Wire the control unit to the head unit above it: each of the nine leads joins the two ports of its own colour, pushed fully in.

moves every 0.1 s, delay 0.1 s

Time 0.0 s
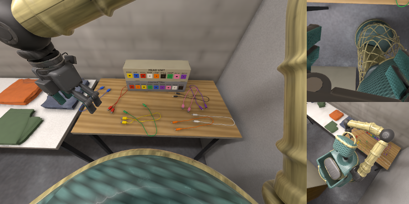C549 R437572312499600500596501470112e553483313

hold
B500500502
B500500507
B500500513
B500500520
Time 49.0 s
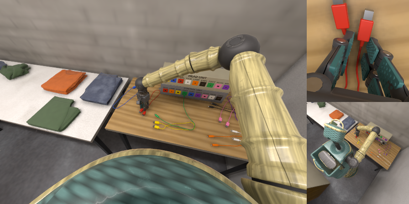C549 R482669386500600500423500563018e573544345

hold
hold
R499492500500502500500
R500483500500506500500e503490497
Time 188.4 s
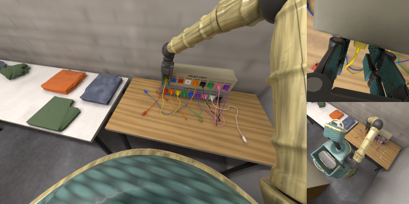C549 R523629415501600501597500477031e572504328

R496483493
R484476488500496500500
R469474486500492500517e491485491
R455492489500487500500e483499502
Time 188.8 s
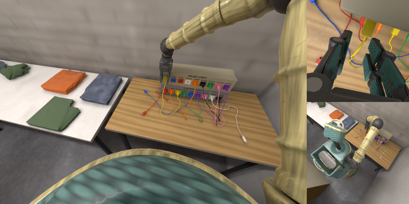C549 R518621411500600502598500481032e571499325

R447514494500483500500e475514513
R445529500499482500500e470525519
R448531506500482500500e470531522
R455529517500482501500
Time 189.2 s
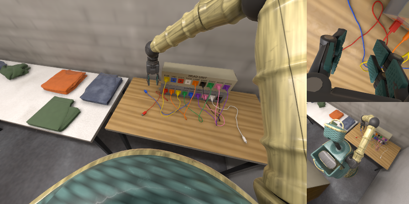C549 R496627409500600501600500506048e561503328

R465527529500482501500
R484532538500482501500
R499538539500482501500
R504546527501482501500e500551519
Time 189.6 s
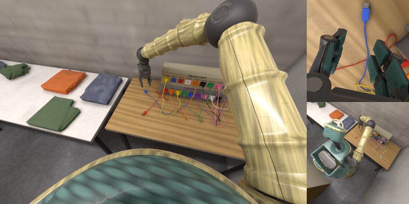C549 R485640422500600500595500532048e552522339

R502550513501484500500e499544514
R500541505501490500500e498531509
R500526502501496500500e498518505
R501512500501499500500
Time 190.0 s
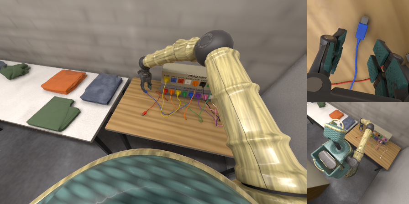C549 R485659428499600500587501550048e551541345

R501503500
hold
R500500500
R500501500500500500479
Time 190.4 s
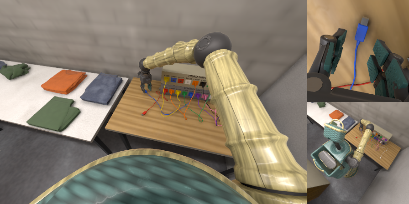C549 R485660428499600500586501550048e550543346

R501504500
R501508499500499500500
R501515499500498499500
R501520499
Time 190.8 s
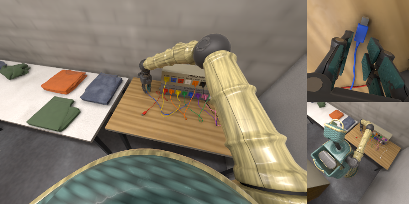C549 R485663428499600500586500551027e550544346

R500518499
R500512500
R500505500
hold
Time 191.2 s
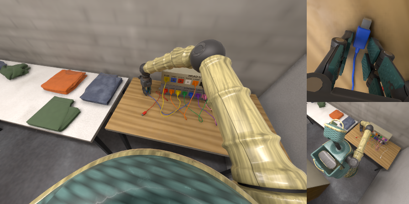C549 R485670428500600500585500552027e549549347

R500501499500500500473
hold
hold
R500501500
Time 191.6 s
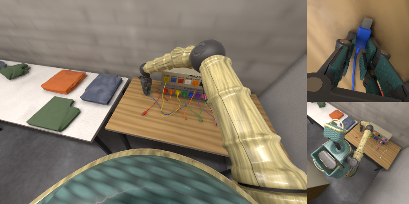C549 R485670428500600500585500552017e549549347

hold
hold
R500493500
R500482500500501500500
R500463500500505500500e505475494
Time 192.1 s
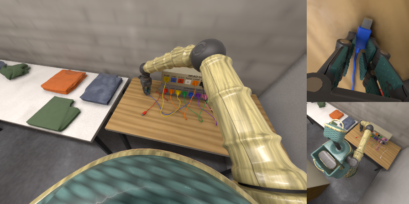C549 R485668427500600500586500552017e549548347

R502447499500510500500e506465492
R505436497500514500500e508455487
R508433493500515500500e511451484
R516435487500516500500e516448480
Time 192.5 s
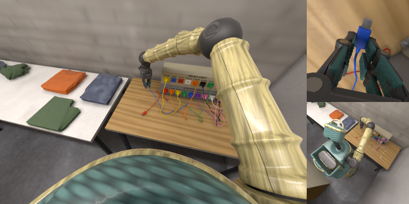C549 R487644427500600501593500537019e551533343

R524439480499516500500e522447476
R535449472499516500500e529447472
R544461465500516500500e534449469
R550477460499516500500
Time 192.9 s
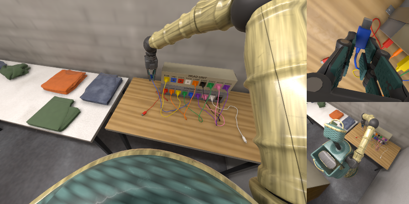C549 R496623419500600502598499517017e561509333

R554489459499516500500
R558501464499516500500e535472472
R559510472499516500500e533483479
R549523494499514500500e522502497
